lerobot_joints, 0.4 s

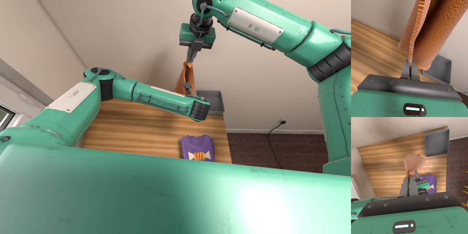R joints 87 21 -76 96 -96 93 68, 598 -3 499, 12 15 -98, 10 -99 -14, 4. L joints 68 11 -102 103 20 -103 116, 567 1 276, 72 27 -64, 35 -94 0, 3. Torso joints 881. Base. Head 6 60. Camera 124 6 855, 49 5 -87, 10 -99 0
{"right_j1.pos": 86.8, "right_j2.pos": 21.1, "right_j3.pos": -76.3, "right_j4.pos": 96.2, "right_j5.pos": -96.4, "right_j6.pos": 92.5, "right_j7.pos": 68.4, "right_grip.pos": 3, "left_j1.pos": 67.8, "left_j2.pos": 11.1, "left_j3.pos": -102.4, "left_j4.pos": 102.7, "left_j5.pos": 19.9, "left_j6.pos": -102.9, "left_j7.pos": 116.2, "left_grip.pos": 3, "t1.pos": 881.3, "forward.pos": 0.0, "left.pos": 0.0, "turn_left.pos": 0.0, "pan.pos": 5.9, "tilt.pos": 59.9}

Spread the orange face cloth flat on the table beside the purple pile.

{"right_j1.pos": 86.9, "right_j2.pos": 21.1, "right_j3.pos": -76.3, "right_j4.pos": 96.3, "right_j5.pos": -96.4, "right_j6.pos": 92.6, "right_j7.pos": 68.7, "right_grip.pos": 0, "left_j1.pos": 67.8, "left_j2.pos": 11.1, "left_j3.pos": -102.4, "left_j4.pos": 102.8, "left_j5.pos": 20.0, "left_j6.pos": -103.0, "left_j7.pos": 116.2, "left_grip.pos": 3, "t1.pos": 881.3, "forward.pos": 0.0, "left.pos": 0.0, "turn_left.pos": 0.0, "pan.pos": 5.9, "tilt.pos": 59.9}
